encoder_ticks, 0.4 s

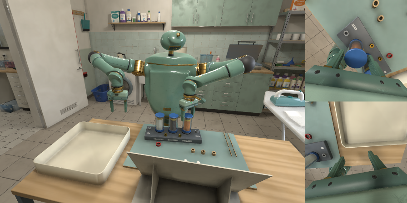R joints 129 56 -126 121 126 -88 75, 409 -265 1048, 3 -1 -100, 16 -99 1, 70. L joints 121 37 -120 132 118 -79 157, 342 146 1009, 0 1 -100, 72 -69 0, 70. Torso joints 354. Base. Camera 1211 115 1479, -90 -19 -40, -21 98 0
3519,2683,617,3428,3485,1044,2905,70,3424,2466,678,3547,3385,1154,3836,70,354,0,0,2048

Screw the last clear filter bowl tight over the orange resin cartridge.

3519,2683,617,3428,3484,1044,2905,70,3424,2469,678,3549,3382,1154,3837,67,354,0,0,2048
